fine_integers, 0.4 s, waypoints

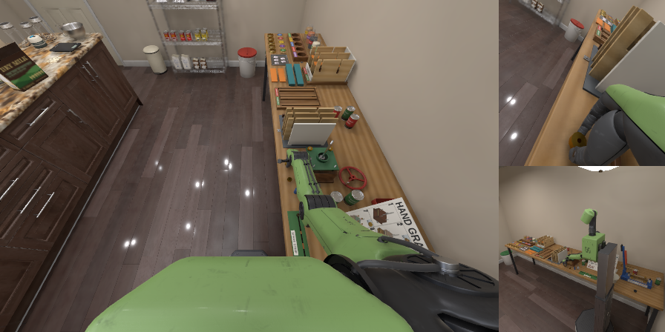R 630 -216 17, 0 0 -100, 99 -14 0, 9, tips 15 30 125, 15 64 125, 7 45 63, -11 43 56. Base. Head 0 58. Camera 119 0 803, 53 0 -85, 0 -100 0
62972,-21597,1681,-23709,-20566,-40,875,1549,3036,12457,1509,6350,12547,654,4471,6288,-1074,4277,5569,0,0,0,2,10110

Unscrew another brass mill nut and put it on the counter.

63005,-21604,2200,-23705,-20562,-36,1148,1512,2795,12467,1499,6586,12584,652,4451,6330,-1077,4280,5562,-6,0,-4,4,10106
